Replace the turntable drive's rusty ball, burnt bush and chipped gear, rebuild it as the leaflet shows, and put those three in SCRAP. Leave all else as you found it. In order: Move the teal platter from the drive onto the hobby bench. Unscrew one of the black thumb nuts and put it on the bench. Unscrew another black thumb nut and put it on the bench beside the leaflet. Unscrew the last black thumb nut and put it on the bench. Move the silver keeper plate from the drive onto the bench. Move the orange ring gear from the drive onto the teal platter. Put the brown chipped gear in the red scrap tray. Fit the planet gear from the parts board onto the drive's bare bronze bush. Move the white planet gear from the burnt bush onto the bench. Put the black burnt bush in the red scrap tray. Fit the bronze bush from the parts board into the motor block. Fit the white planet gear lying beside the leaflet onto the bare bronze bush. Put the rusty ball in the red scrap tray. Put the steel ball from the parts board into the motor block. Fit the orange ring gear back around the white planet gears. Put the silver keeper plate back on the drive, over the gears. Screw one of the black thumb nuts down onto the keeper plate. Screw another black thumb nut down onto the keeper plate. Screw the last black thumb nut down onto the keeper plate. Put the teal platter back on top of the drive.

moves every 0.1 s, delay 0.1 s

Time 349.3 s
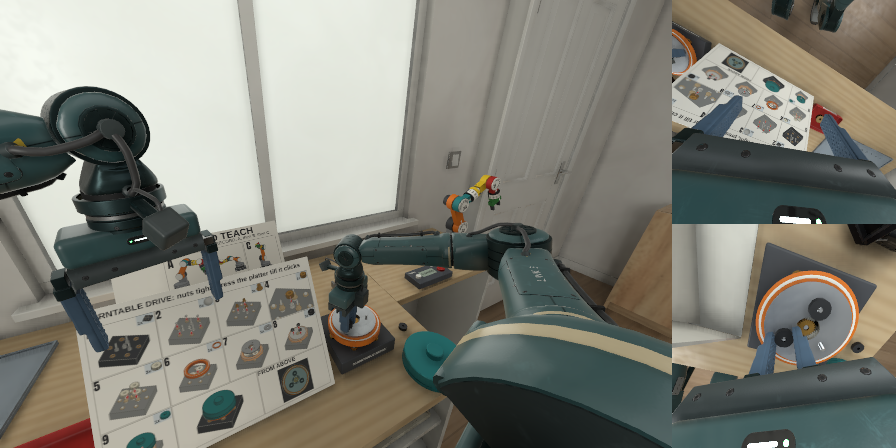C524 R508625369500600500554500584024e575553339 L447559310500600500426500433110e406520249

R500501500500544500494
R500501500500556500500
R500501500500558500500e500499500
R500501500500558500500
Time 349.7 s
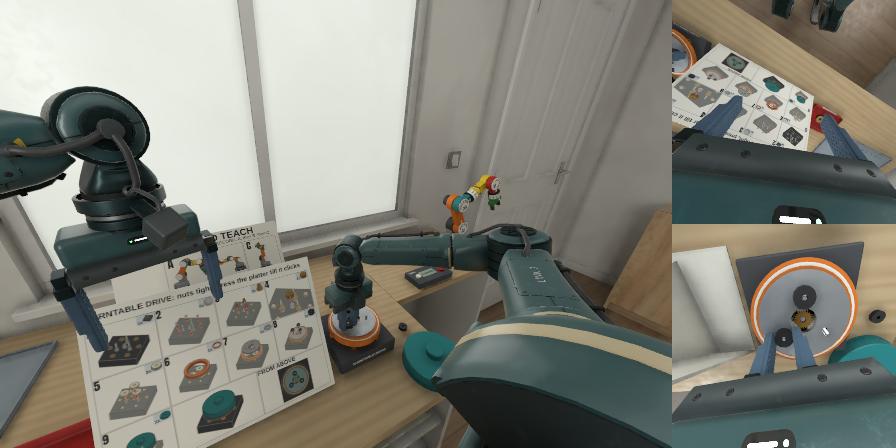C524 R508625369500600500593500536024e575554339 L447559310500600500426500433110e406520249

R500501500500558500500
R500501500500558500500
R500501500500558500500
R500501500500557500500e501498500
